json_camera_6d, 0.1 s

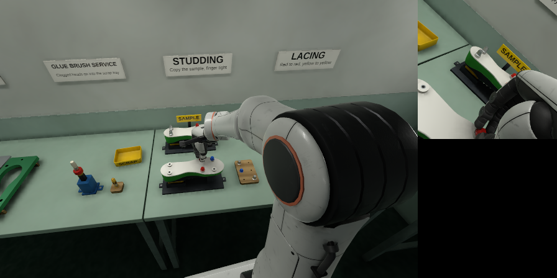R -33 73 842, 0 75 66, -32 -63 71, 4, tips 21 52 176, 34 77 178, 9 78 178, -14 60 80, -31 59 73. Base. Camera 761, 0 -75 -67
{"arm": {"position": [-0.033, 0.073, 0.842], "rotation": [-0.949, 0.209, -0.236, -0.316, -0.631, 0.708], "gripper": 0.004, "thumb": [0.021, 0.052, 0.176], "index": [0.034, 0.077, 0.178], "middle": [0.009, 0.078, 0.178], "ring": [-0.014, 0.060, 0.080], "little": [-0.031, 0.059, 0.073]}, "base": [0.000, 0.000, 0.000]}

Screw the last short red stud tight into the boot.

{"arm": {"position": [-0.034, 0.074, 0.842], "rotation": [-0.978, 0.139, -0.157, -0.210, -0.649, 0.731], "gripper": 0.000, "thumb": [0.022, 0.063, 0.173], "index": [0.032, 0.072, 0.176], "middle": [0.009, 0.071, 0.175], "ring": [-0.014, 0.061, 0.080], "little": [-0.030, 0.059, 0.073]}, "base": [0.000, 0.000, 0.000]}
